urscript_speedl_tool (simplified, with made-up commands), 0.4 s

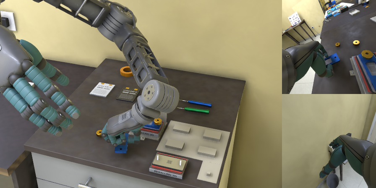R -112 304 485, 68 72 11, 25 -10 -96, 96, tips 15 -12 123, 21 106 124, 4 106 125, -13 107 122. L -58 721 887, 0 99 15, 100 0 -4, 17, tips 17 -25 107, 17 -69 108, 6 -44 63, -10 -43 56. Base. Camera 1547, 0 53 85, 100 1 0

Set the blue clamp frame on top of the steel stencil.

right: speedl(in_tool([0.000, 0.000, 0.000, 0.00, 0.00, 0.00]), a=5)
right: rq_move(0)
right: set_thumb([0.000, 0.000, 0.000])
right: set_index([0.000, 0.000, 0.000])
right: set_middle([0.000, 0.000, 0.000])
right: set_ring([0.000, 0.000, 0.000])
left: speedl(in_tool([-0.002, 0.013, -0.021, -0.05, -0.08, -0.12]), a=5)
left: rq_move(251)
left: set_thumb([0.000, 0.000, 0.000])
left: set_index([0.000, 0.000, 0.000])
left: set_middle([0.000, 0.000, 0.000])
left: set_ring([0.000, 0.000, 0.000])
set_base([0.000, 0.000, 0.000])
